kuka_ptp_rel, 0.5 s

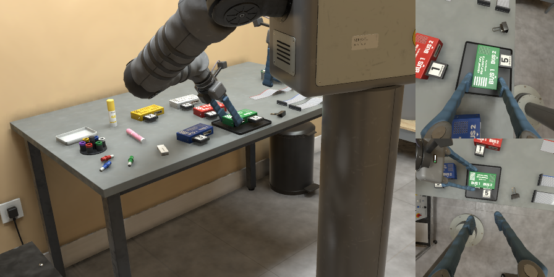R joints 84 24 -94 95 105 -89 57, 553 -26 894, 14 13 -98, 66 -75 -1, 49. L joints 49 29 -60 73 93 -69 -16, 633 94 754, 20 -50 -84, -91 -41 3, 60. Camera -797 491 1284, 91 -20 -37, -24 -97 -6

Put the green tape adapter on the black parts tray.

R: PTP_REL {A1 -0.02, A2 -0.02, A3 0.01, A4 -0.05, A5 0.01, A6 0.00, A7 -0.03}
L: PTP_REL {A1 -0.03, A2 -0.25, A3 -0.02, A4 -0.53, A5 -0.04, A6 0.07, A7 -0.34}
L: GRIP(76.0)
